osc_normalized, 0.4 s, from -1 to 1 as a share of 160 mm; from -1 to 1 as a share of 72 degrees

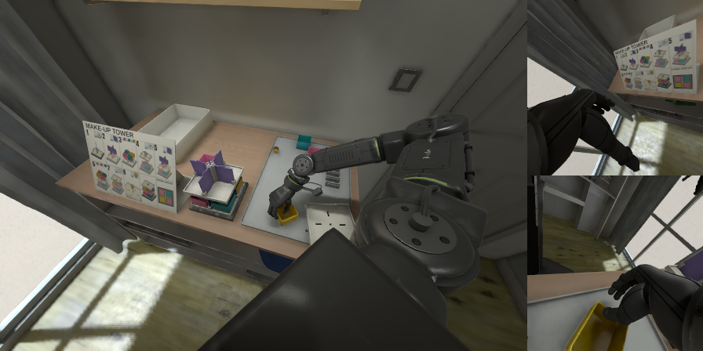R 321 -287 79, -13 4 -99, 22 98 1, 20, tips 12 23 104, 19 56 106, 5 55 105, -8 34 56, -18 33 50. L 504 264 368, 0 0 -100, -100 0 0, 81, tips 13 10 103, 18 -89 104, 3 -90 105, -11 -90 102, -24 -88 86. Base. Head -38 49. Camera 114 -48 645, 52 -40 -75, -61 -79 0

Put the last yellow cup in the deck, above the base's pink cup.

[-0.004, -0.003, -0.070, 0.000, 0.000, 0.000, 0.51, 0.000, 0.000, 0.000, 0.000, 0.000, 0.000, 0.000, 0.000, 0.000, 0.000, 0.000, 0.000, 0.000, 0.000, 0.000, 0.000, 0.000, 0.000, 0.000, 0.000, 0.000, -1.00, 0.000, 0.000, 0.000, 0.000, 0.000, 0.000, 0.000, 0.000, 0.000, 0.000, 0.000, 0.000, 0.000, 0.000, 0.000, 0.000, 0.000, 0.000, 0.000, 0.000]
